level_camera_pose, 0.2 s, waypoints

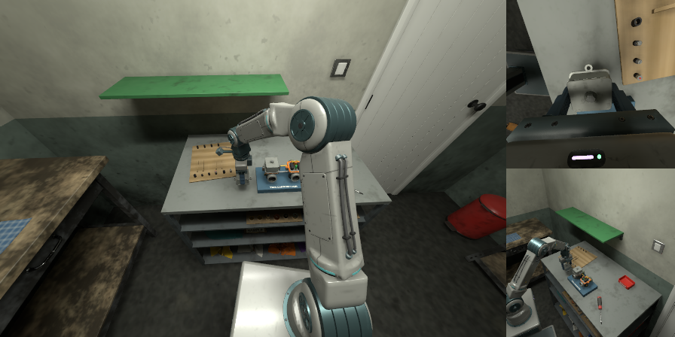R -49 587 519, 1 100 -1, -4 1 100, 65. Camera 672, 0 72 69, 100 0 0
R488647380501600499496501600065

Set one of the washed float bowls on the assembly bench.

R488657380500600500496500600055
